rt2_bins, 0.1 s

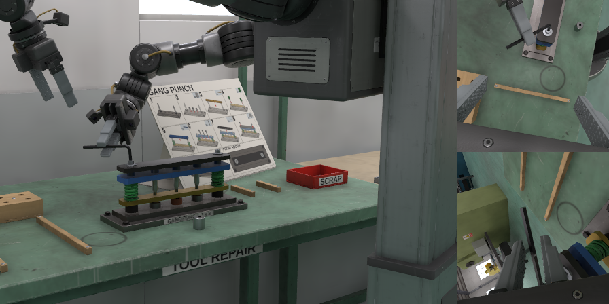R 550 122 1027, -34 80 -50, 16 -48 -87, 21. L 561 234 1144, -12 -39 -91, -95 31 0, 110. Base. Camera -500 1135 1293, 57 -80 -19, -81 -58 1

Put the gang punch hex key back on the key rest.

0 121 125 129 127 127 127 207 128 128 128 128 128 128 0 128 128 128
